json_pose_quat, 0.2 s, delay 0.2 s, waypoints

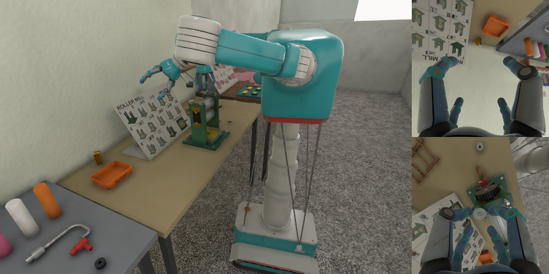R 426 -111 271, 1 0 -100, -15 99 0, 41, tips 0 -27 123, 27 0 123, 0 27 124, -28 0 123. L 523 240 381, 76 13 -63, -56 62 -55, 103, tips 0 59 123, 59 0 123, 0 -58 124, -59 0 123. Base. Camera 98 994 619, 26 -83 -49, -96 -26 -6
{"right": {"position": [0.426, -0.111, 0.271], "rotation": [0.006, -0.074, 0.997, -0.001], "gripper": 0.041, "thumb": [0.000, -0.027, 0.123], "index": [0.027, 0.000, 0.123], "middle": [0.000, 0.027, 0.124], "ring": [-0.028, 0.000, 0.123]}, "left": {"position": [0.523, 0.240, 0.381], "rotation": [0.407, -0.416, 0.803, -0.130], "gripper": 0.103, "thumb": [0.000, 0.059, 0.123], "index": [0.059, 0.000, 0.123], "middle": [0.000, -0.058, 0.124], "ring": [-0.059, 0.000, 0.123]}, "base": [0.000, 0.000, 0.000]}

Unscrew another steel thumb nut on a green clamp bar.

{"right": {"position": [0.426, -0.111, 0.256], "rotation": [0.003, -0.075, 0.997, -0.002], "gripper": 0.031, "thumb": [0.000, -0.024, 0.122], "index": [0.024, 0.000, 0.122], "middle": [0.000, 0.022, 0.122], "ring": [-0.023, 0.000, 0.122]}, "left": {"position": [0.523, 0.241, 0.381], "rotation": [0.408, -0.417, 0.801, -0.131], "gripper": 0.104, "index": [0.059, 0.000, 0.124], "ring": [-0.059, 0.000, 0.124]}, "base": [0.000, 0.000, 0.001]}
